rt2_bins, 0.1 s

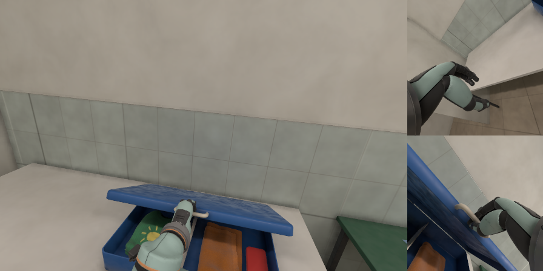R 442 -310 270, 34 -61 -71, 44 -56 70, 0, tips 12 41 101, 17 43 104, 4 42 103. L 559 368 306, 17 -3 -98, -93 33 -17, 44, tips 12 -11 104, 18 -67 105, 3 -68 105. Base. Head -40 14. Camera 125 -60 648, 71 -62 -32, -64 -77 7

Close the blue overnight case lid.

0 128 128 128 128 128 128 255 128 128 128 128 128 128 128 128 128 129 128 132 128 128 128 115 128 128 128 128 128 128 128 128 128 128 128 128 128 128
